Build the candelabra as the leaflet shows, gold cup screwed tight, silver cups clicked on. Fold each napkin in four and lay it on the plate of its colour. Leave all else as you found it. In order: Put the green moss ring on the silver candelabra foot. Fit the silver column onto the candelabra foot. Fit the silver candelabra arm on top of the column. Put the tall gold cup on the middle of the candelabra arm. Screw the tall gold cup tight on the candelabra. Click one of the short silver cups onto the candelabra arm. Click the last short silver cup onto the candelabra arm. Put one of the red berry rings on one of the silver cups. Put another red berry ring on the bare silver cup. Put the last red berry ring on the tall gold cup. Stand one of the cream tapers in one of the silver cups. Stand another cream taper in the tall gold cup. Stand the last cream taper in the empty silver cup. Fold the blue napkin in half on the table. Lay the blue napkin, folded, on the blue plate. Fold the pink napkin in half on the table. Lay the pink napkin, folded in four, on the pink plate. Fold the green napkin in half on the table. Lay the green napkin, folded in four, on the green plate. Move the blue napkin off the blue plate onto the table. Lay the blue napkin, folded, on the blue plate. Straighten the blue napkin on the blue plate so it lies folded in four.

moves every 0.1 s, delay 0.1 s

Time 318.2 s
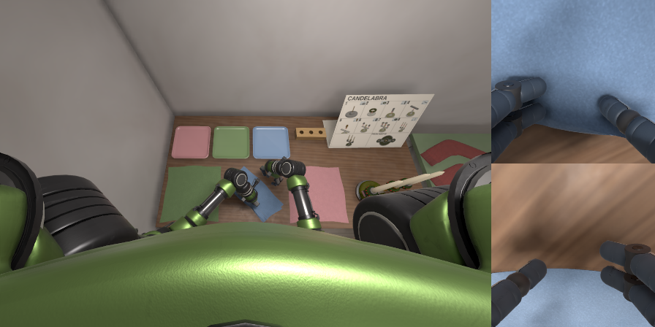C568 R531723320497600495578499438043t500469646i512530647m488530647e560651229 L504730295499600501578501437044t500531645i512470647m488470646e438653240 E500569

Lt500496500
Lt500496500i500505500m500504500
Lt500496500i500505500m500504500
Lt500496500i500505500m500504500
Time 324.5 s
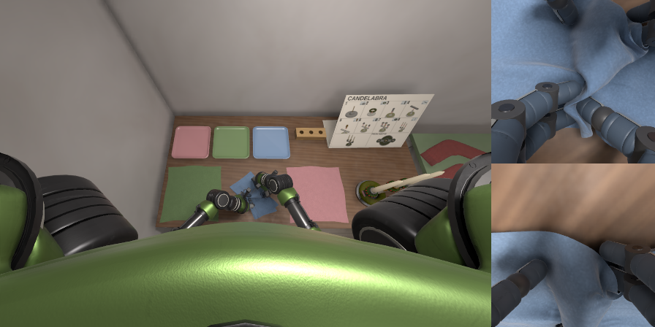C568 R520730307494599491571498429043t500470645i512530646m488530647e570649225 L503728294528588538578501438000t500509644i512498646m488498646e424646222 E500569

L501500500
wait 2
Rt500498500
hold
Rt500497500
Rt500497501
Rt500495501i500502500m500502500
R501501500t500486501i500512500m500510500
R502501500t500479500i500515500m500514500
R504499501t500478499
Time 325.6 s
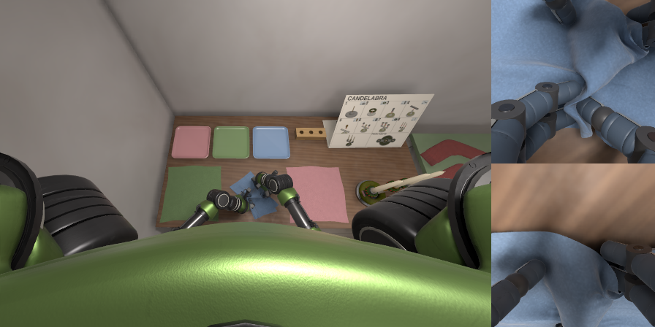C568 R520730307494599491571498429045t500469645i512530646m488531647e569648225 L504728294528588538578502438000t500509644i512498646m488498646e424647222 E500569

R507497502t500483499
R509495503t500491499i500502500
R511493504t500501500i500497500m500498500
R511491505t500516500i500490499m500490499 L500500500
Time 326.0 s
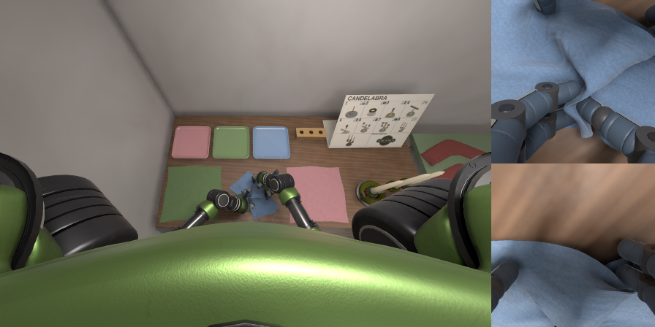C568 R522729307495599491571497429082t500445645i512544646m488543647e569648224 L504728294528588538578501438000t500509644i512498646m488498646e424646222 E500569

R511490506t500530498i500481498m500481498
R511490507t500506500i500503500m500503500
R510491507
R510491507t500489501m500513501
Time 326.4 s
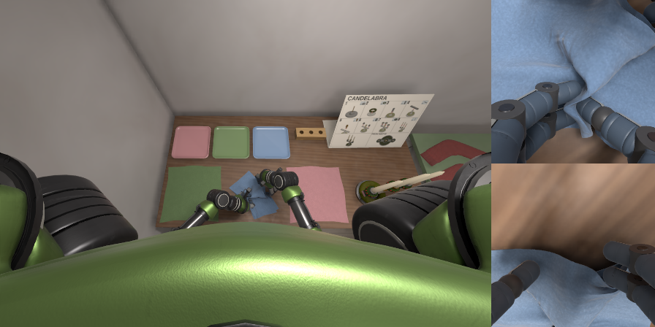C568 R525726309495599491571497429049t500466644i512532646m488531646e566648223 L504728294528588538578501438000t500509644i512498646m488498646e424647222 E500569

R510491506
R510491506
R509491506
R507493505
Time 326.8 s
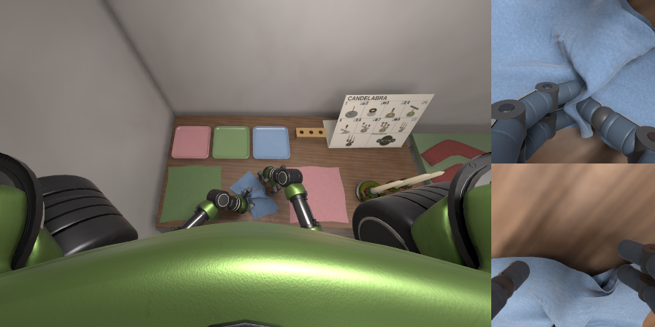C568 R528724311495599491571497429072t500455645i512544646m488544647e564649223 L504728294528588538578501438000t500509644i512498646m488498646e424647222 E500569

R505495504
hold
hold
hold
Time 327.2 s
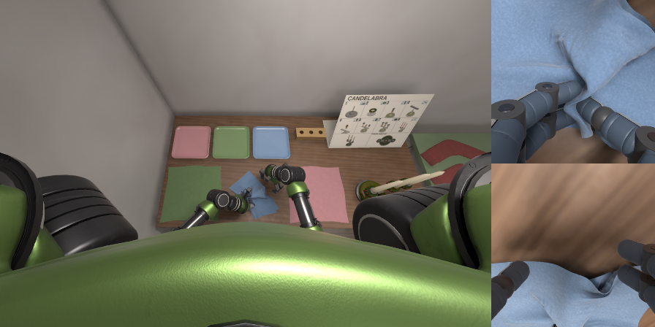C568 R530722313495599491571497429072t500455645i512544646m488544647e563649223 L504728294528588538578501438000t500509644i512498646m488498646e424647222 E500569

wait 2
R498500500t500506500i500494500m500494500
R496500500t500512500i500488500m500488500
R493500500t500512500i500488500m500488500
R489500501t500511500i500489500m500489500
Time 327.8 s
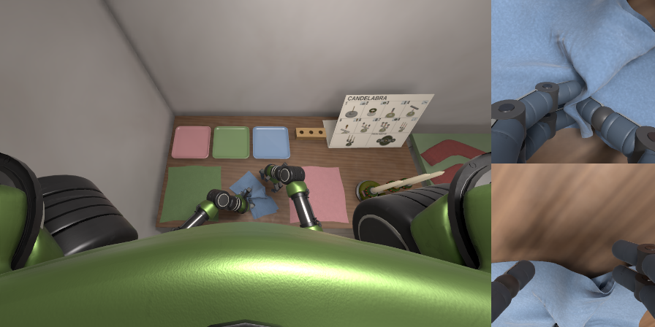C568 R529722313495599491571497429058t500462645i512537646m488537647e563649224 L504728294528588538578501438000t500509644i512498646m488498646e424647222 E500569

R485500502t500508498i500494499m500493499
R483501502500499500500t500503500i500498500m500497500
R481501502t500508498i500494499m500493499
R481501502t500517495i500486497m500486497
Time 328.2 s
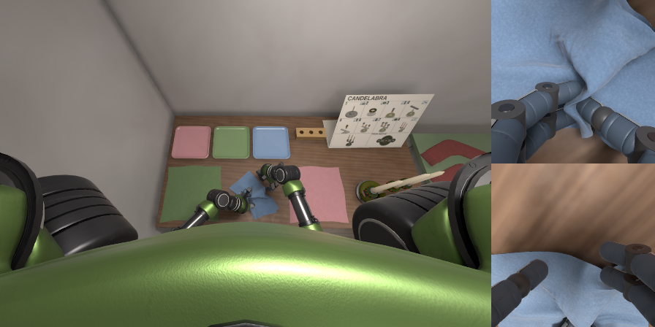C568 R525722314495599490571497430042t500471645i512530646m488529646e565649226 L504728294528588538578501438000t500509644i512498646m488498646e424647222 E500569

R480501502t500503500i500497500m500497500
R481502502500499500500t500494502i500503501m500504501
R482505501
R484508500
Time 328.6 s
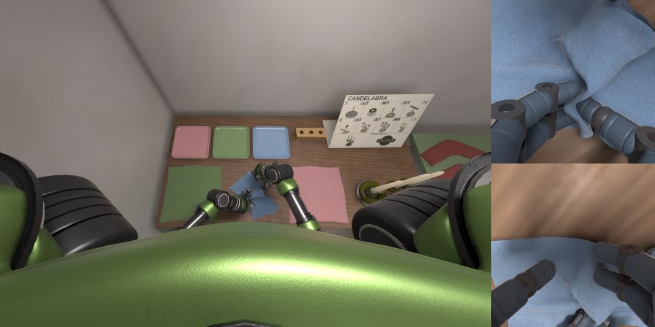C568 R518723314496599490572497430033t500475645i512525646m488525646e566650229 L504728294528588538578501438000t500509644i512498646m488498646e424647222 E500569

R487511500
R490514499
R494516498
R496515497
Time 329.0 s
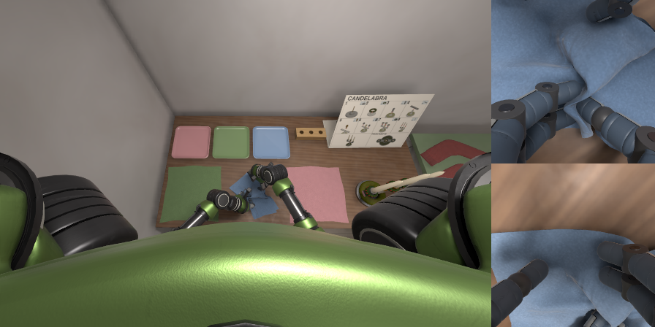C568 R514726314496599490572496431040t500471645i512528646m488528647e567651232 L504728294528588538578501438000t500509644i512498646m488498646e424647222 E500569

R498511498
R499508499
R499504500500499500500
R498502500500498500500
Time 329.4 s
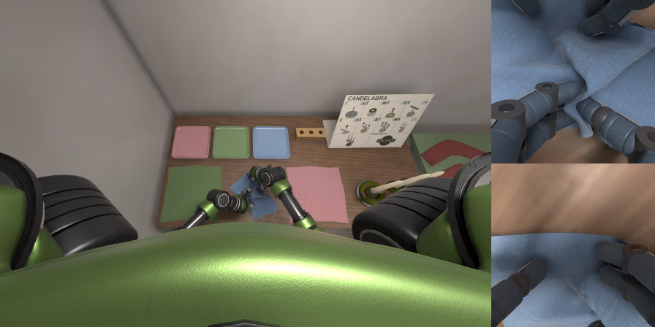C568 R514730314495599490572497431040t500471645i512528646m488528647e567651233 L504728294528588538578501438000t500509644i512498646m488498646e424647222 E500569

R497502500500495500500
R495502501500493500500
R494501502499491500500t500498501
R492501502499489500500
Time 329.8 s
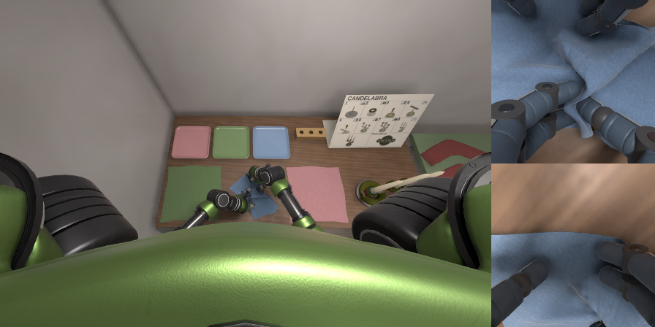C568 R512730314496599491576497435039t500472645i512528646m488528647e566651234 L504728294528588538578502438000t500509644i512498646m488498646e424647222 E500569

R492501502499488500500t500497501
R491501502500488500500
R491502502500488500500t500496501
R491502501500487500500
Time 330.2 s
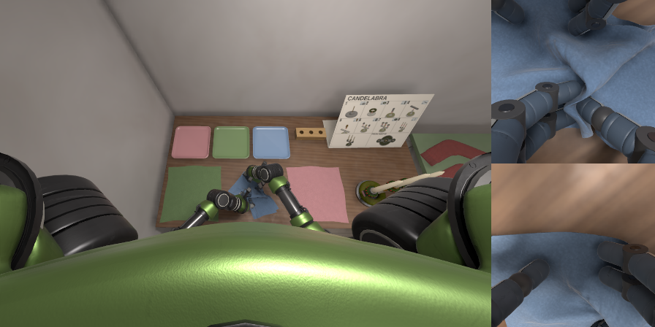C568 R510730315497599490583497445039t500472645i512528646m488528647e565652237 L504728294528588538578501438000t500509644i512498646m488498646e424647222 E500569

R491501501499487500500
R491501501499487499500t500496501
R491502501499488499500
R492502500500490499500
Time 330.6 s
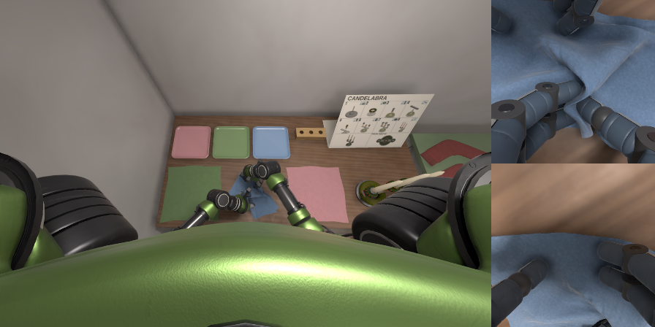C568 R507730316498599489590497457040t500471646i512528646m488528647e563653240 L504728294528588538578502438000t500509644i512498646m488498646e424647222 E500569

R494502499500492500500
R497502499499494500500
R498502499
hold
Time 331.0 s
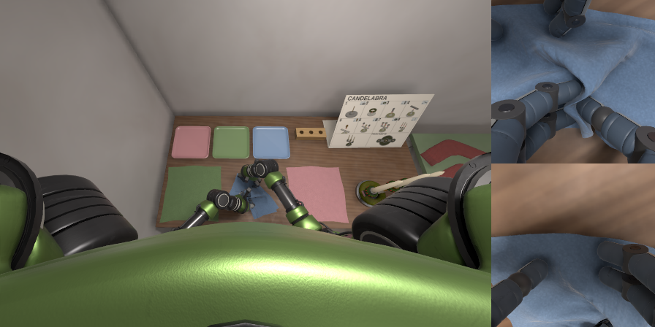C568 R505730316499599489594497465040t500471646i512528646m488528647e562653242 L504728294528588538578501438000t500509644i512498646m488498646e424647222 E500569

hold
R501502499500500499500t500496500
hold
hold
Rt500497501
